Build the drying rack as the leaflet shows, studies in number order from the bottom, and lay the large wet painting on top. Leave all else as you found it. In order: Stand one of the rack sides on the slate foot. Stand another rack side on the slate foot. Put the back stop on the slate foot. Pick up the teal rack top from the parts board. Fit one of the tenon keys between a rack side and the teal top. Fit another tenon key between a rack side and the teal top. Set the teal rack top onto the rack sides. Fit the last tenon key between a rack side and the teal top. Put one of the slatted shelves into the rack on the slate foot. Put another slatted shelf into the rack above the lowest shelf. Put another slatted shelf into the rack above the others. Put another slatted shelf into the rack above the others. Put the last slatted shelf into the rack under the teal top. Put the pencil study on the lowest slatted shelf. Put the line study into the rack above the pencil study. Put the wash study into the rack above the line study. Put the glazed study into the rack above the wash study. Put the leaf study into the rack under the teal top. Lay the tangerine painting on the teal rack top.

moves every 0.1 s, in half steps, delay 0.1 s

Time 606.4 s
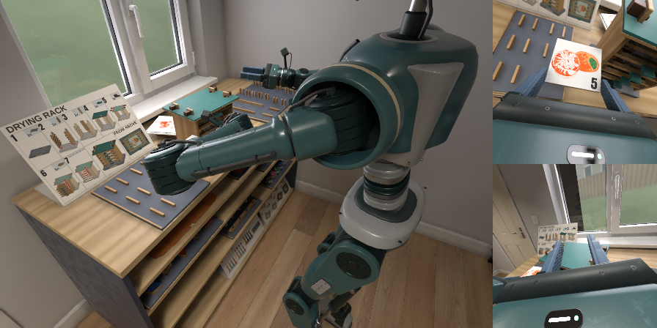C537 R497578497401492513513494599046e620583510 L462624440435562545553494585099e465577349

R574510511505472486500 L567474509499506501500
R563514505504478487500 L548482519
R557516506504480487500 L539484522497504500500
R561518507504478487500 L538484529
R567518507502478486500e555510466 L537486542499504501500
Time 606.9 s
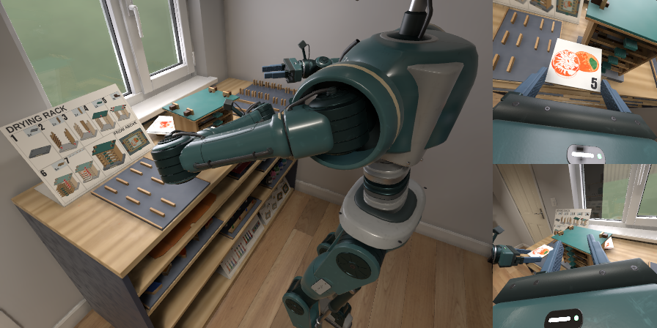C537 R516581500401505489488490599046e644575506 L478618444437562547557496582099e465578358

R573518509503476484500e552490472 L537486552499504501500
R568516511503480484500 L532486554499504501500
R553514510501488487500 L525490544
R542512511501494487500 L519492536
R539512511501496487500e521460492 L516494533500502500500
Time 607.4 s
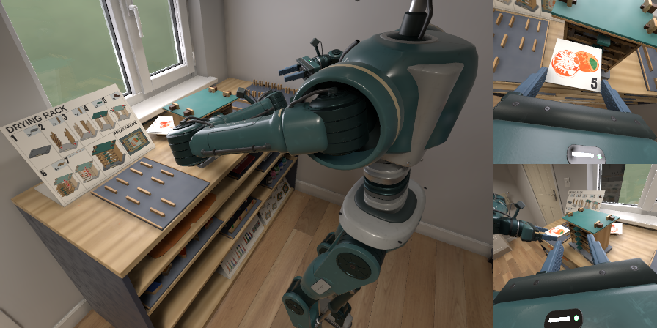C537 R532585502405518473471491595046e657570500 L485615455437562547559498581099e469578374

R539514511501496484500e519480488 L516492533
R541518518500502479500e523500480 L519492533499502501500
R544524526500514473500e527512473 L519494533
R546530533501522466500e526506475 L516494530500502500500
R547534540504530457500e520496481 L511494524500502500500
